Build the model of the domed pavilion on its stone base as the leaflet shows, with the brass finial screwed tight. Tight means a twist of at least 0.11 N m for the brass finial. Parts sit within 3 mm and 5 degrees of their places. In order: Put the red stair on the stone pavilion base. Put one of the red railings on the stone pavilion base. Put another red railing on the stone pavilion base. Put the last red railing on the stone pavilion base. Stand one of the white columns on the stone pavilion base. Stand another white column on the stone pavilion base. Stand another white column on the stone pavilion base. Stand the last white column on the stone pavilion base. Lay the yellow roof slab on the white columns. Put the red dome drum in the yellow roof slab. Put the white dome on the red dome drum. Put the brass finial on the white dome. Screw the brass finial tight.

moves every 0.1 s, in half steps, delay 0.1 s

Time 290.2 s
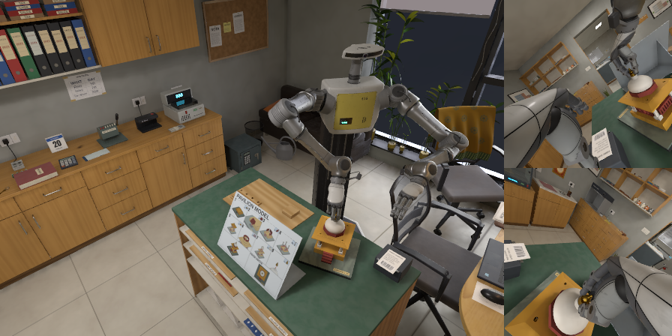C533 R583737508500600500464500407012t516534634i526562635m506562634r489544566e528636570 L651733505471591470562542566104t509510633i525388635m506387635r489387631e748701594

Rt502526491r500501497
Rt502526490r500501497
Rt502526490r500501497
Rt502526490
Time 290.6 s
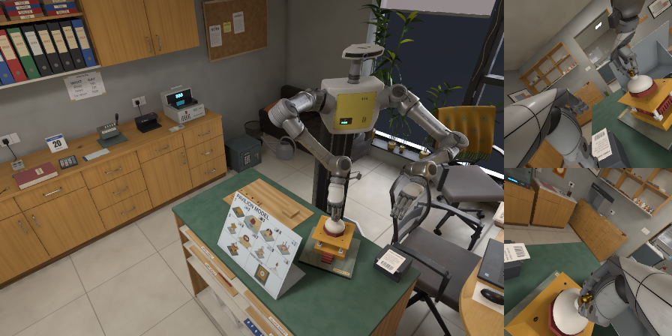C533 R583737508500600500464500407012t516534634i526562636m507562634r489545563e528636570 L651733505471591470562542566104t509510633i525388635m506387635r489387631e748701594

Rt502526490r499501498
R500502504500504502500t502526490
R500502504500516502500t502526490r500502499
R500502504500526500500t502525490
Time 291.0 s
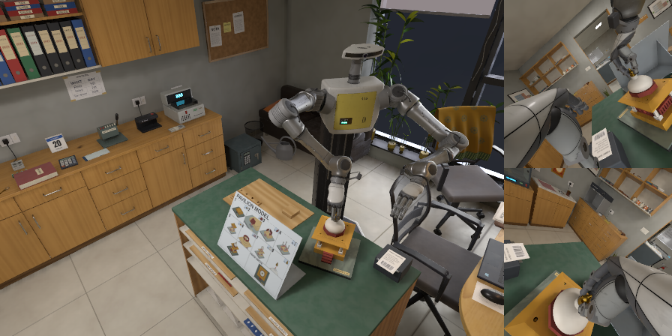C533 R583737508500600500462500407012t516535634i526563636m507562635r489546560e528636570 L651733505471591470562542566104t509510633i525388635m506387635r489387631e748701594

R500502502500532500500t502525491e533500482
R500502504500532500500t502525491
R500500504500522500500t502525491
Rt502525491
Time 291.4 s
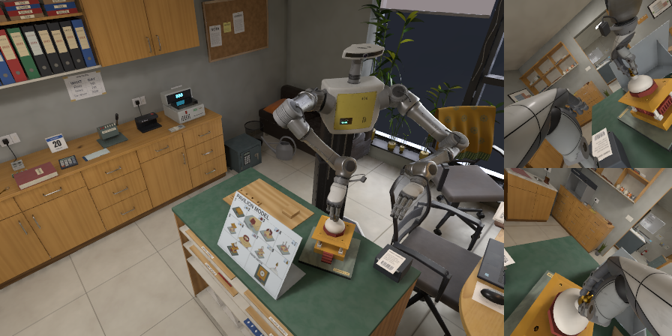C533 R583737508500600499444500417011t516535634i526561635m507563635r489547560e533636567 L651733505471591470562542566104t509510633i525388635m506387635r489387631e748701594

Rt501525491
Rt501525491
Rt501525490
Rt501525490
Rt501525490
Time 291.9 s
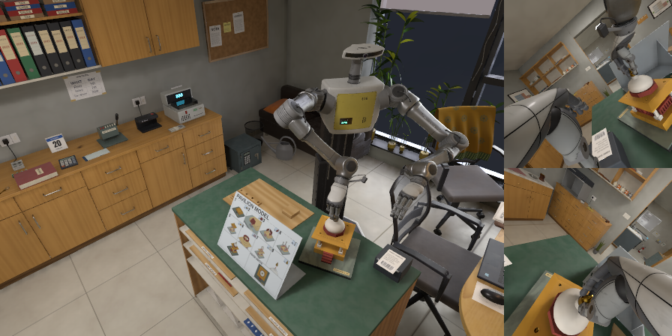C533 R583737508500600499443500418011t516535634i526561635m507563635r489547560e534636567 L651733505471591470562542566104t509510633i525388635m506387635r489387631e748701594

Rt501525491
R498502502502504500500t501525491
R498502502502508500500t501525491
R498502504500514500500t501525490i498488495
R498502504500520500500t501525490
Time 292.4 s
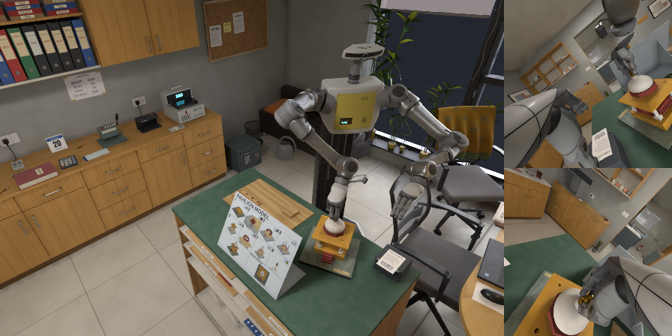C533 R583737508500600500440500420011t516535634i526561635m507563635r489547560e534636567 L651733505471591470562542566104t509510633i525388635m506387635r489387631e748701594

R498502504500526500500t501525490m499488494
R498502504500530500500t501525491
R500502504502530500500t501525491i497490496
R500502504502524500500t501524491m499487494
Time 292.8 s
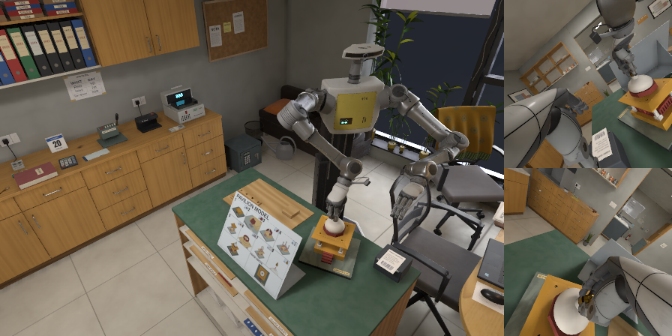C533 R583737508500600499427500432010t516535634i527560635m507563635r489547560e537637565 L651733505471591470562542566104t509510633i525388635m506387635r489387631e748701594

R498502504500518502500t501524491
R498502504500512502500t501524491
Rt501524491
Rt501524491
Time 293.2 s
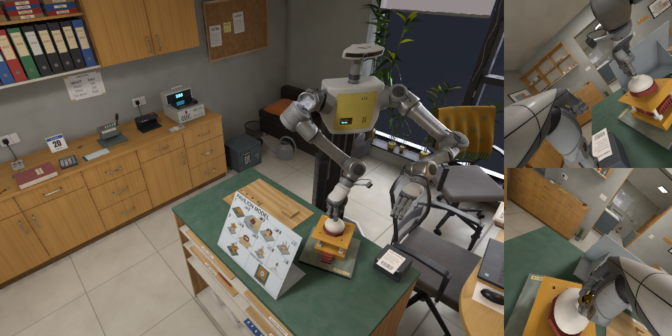C533 R584737508500600500420499440010t516535634i527560635m507563635r489547560e540638564 L651733505471591470562542566104t509510633i525388635m506387635r489387631e748701594

Rt501524491
R498502502t501524491
Rt500524491
Rt500524491
Rt500524491
R500498502500500500500t500524491
Rt500524491
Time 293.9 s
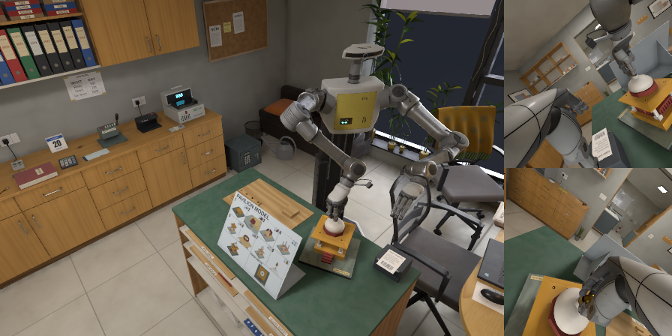C533 R584737508500600500420499440010t516535634i527560635m507563635r489547560e540638564 L651733505471591470562542566104t509510633i525388635m506387635r489387631e748701594

Rt500524491
Rt500524491
Rt500522492i497491497m499488494
R498500502t500510497i499496499m500494498
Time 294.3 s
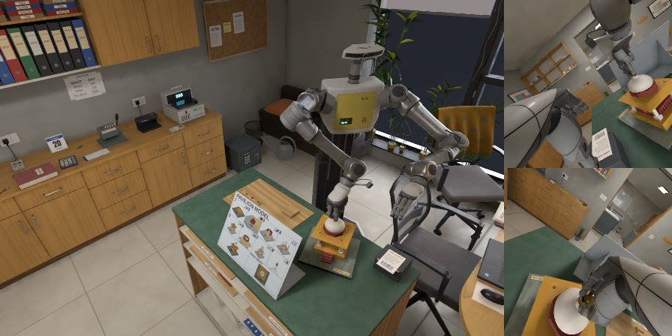C533 R584737508499600500420499440010t516536634i527560635m507563635r489547560e540638564 L651733505471591470562542566104t509510633i525388635m506387635r489387631e748701594

R498502502t500499500i501500500m501500500
Ri500501500m500501500
R500500504
Rt500500499i499501500m500501500
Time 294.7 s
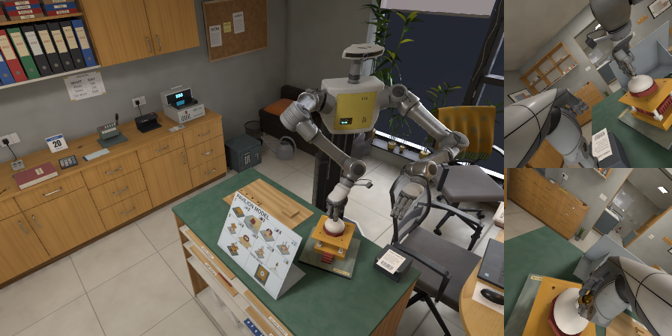C533 R583737508499600500420499440013t516533634i528561635m507565635r489547560e540638564 L651733505471591470562542566104t509510633i525388635m506387635r489387631e748701594

R502498504t500499500i500502500m500502500
R500488504t499495500i500507500m500506500r500499502
R500474504t499492500i500514499m500510499r500498505
R500458504t498489501i500518499m500512500r500499505
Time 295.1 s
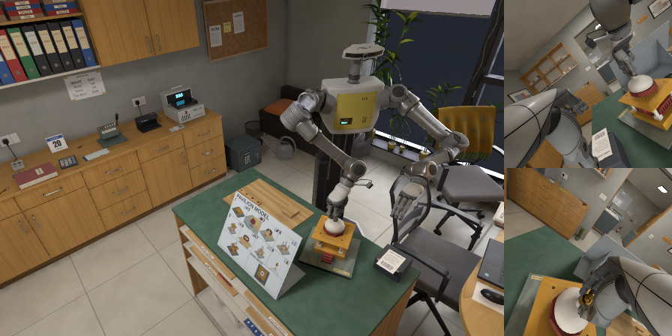C533 R584737508500600500420500440018t516532634i527565636m506568635r489547560e540638564 L651733505471591470562542566104t509510633i525388635m506387635r489387631e748701594

R500450504t498489500i498515499m500511500r500499506
R499438514496494500500t498489500i499510500m500510500r500499506
R497428530490486502500t498489500i499508501m500510500e477454523
R496426546484476505500t498490500i500508501m500509500r500499503e465450532
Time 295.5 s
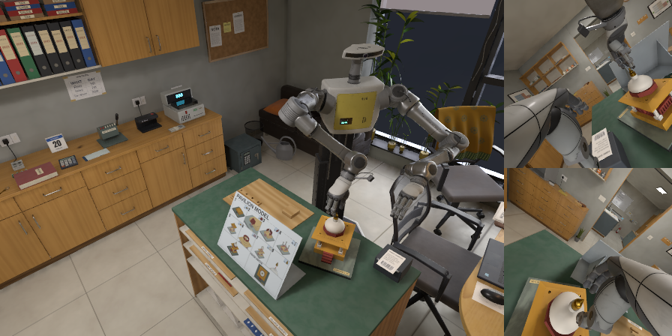C533 R584727509500600499421499439047t513519634i526583634m506582635r489545568e538632566 L651733505471591470562542566104t509510633i525388635m506387635r489387631e748701594

R497430558480470505500t499494500r500499502e454456538
R495440562480468503500t500498500
R495450560482470503500
R494462550484474501500
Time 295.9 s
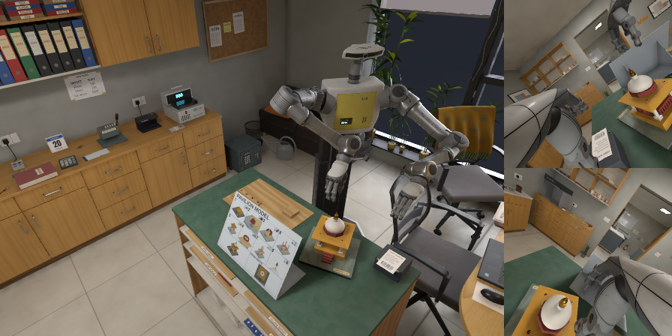C533 R583713519498599485434488426064t512510634i526591635m507590635r489543571e528623574 L651733505471591470562542566104t509510633i525388635m506387635r489387631e748701594

R496470542486478501500
R497478530490484500500
R499484522494490500500
R501490514
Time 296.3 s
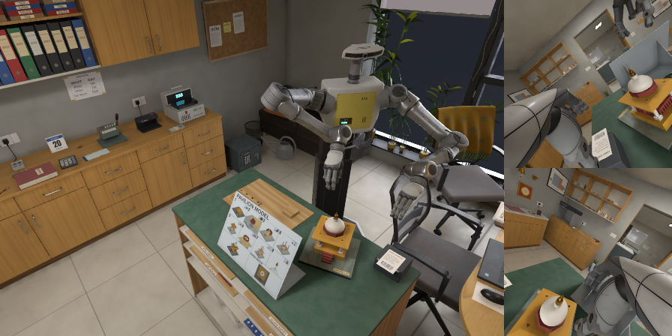C533 R582706527500597475447479418064t512510634i526591635m507591635r489543571e520621581 L651733505471591470562542566104t509510633i525388635m506387635r489387631e748701594

hold
hold
hold
hold
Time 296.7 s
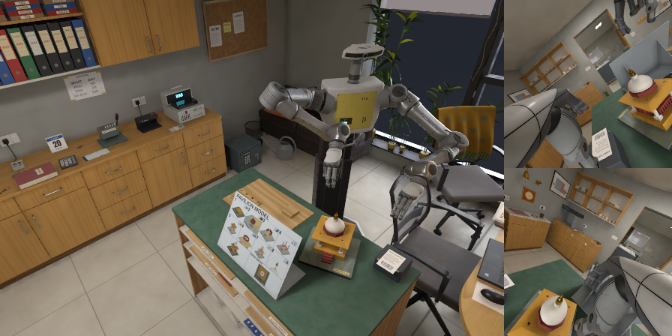C533 R583705528501597474448478417064t512510634i526591635m507591635r489543571e519621582 L651733505471591470562542566104t509510633i525388635m506387635r489387631e748701594

hold
hold
hold
hold
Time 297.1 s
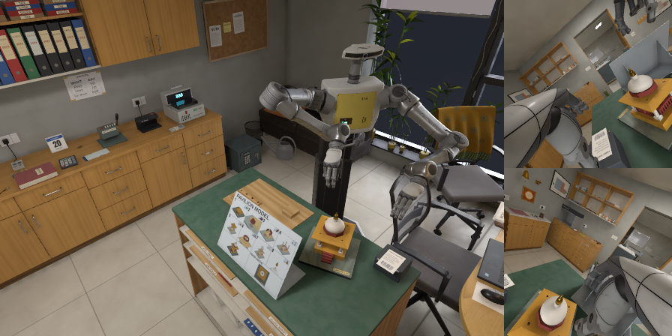C533 R582705528501597474448478417064t512510634i526591635m507591635r489543571e519621582 L651733505471591470562542566104t509510633i525388635m506387635r489387631e748701594

hold
hold
hold
hold
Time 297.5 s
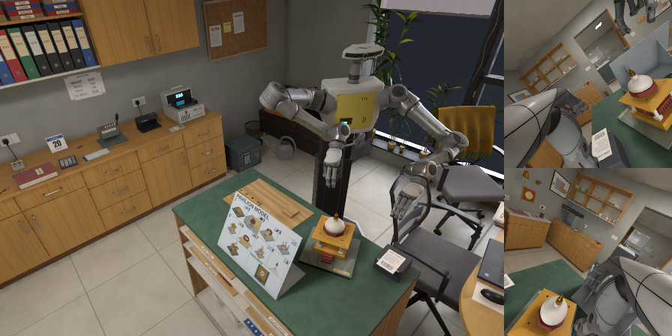C533 R582705528501597474448478417064t512510634i526591635m507591635r489543571e519621582 L651733505471591470562542566104t509510633i525388635m506387635r489387631e748701594

done
